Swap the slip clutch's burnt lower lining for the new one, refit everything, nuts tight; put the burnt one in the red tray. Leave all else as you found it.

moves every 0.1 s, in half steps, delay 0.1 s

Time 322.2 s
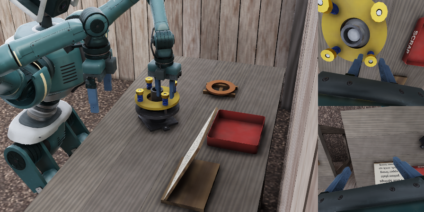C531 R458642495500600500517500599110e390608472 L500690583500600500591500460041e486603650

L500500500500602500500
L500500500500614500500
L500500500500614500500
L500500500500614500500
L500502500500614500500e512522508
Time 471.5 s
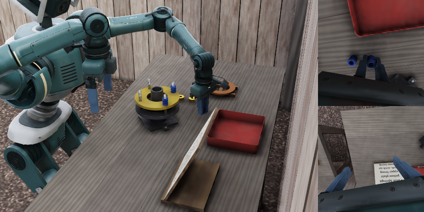C531 R458642495500600500517500599110e391609472 L537721603500600500433500425020e499645665

L500500500
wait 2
L500508500
L500518500e502500494
L500520500
L501514498
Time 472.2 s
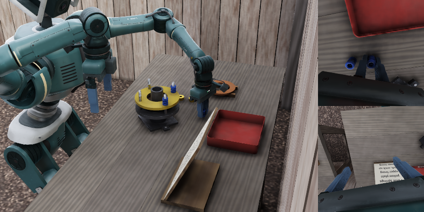C531 R458641495500600500517500599110e390609472 L537724603500600500433500425020e499646664

hold
L500502500
hold
hold
L500500500500500500520
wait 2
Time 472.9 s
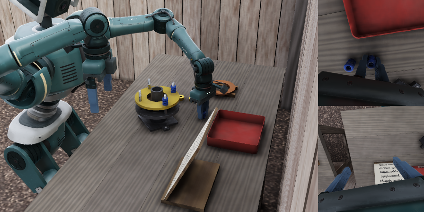C531 R458642495500600500517500599110e390609472 L537726602500600500433500425020e500646664

hold
hold
hold
L500484500
L500458500
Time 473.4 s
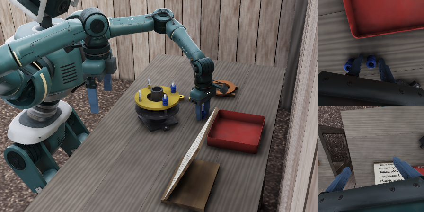C531 R458642495500600500517500599110e390609472 L537725603500600500433500425040e500646664

L500428500
L498406499
L500392500
L499390502
L489394502
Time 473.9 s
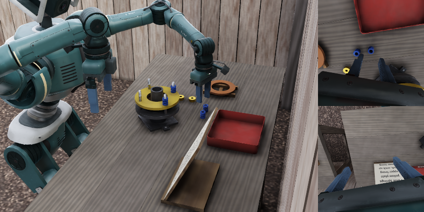C531 R458642495500600500517500599110e390609472 L537703603500600500433500425040e498638666

L472398503
L445418507e481456526
L419450511
L399480515
L394504516
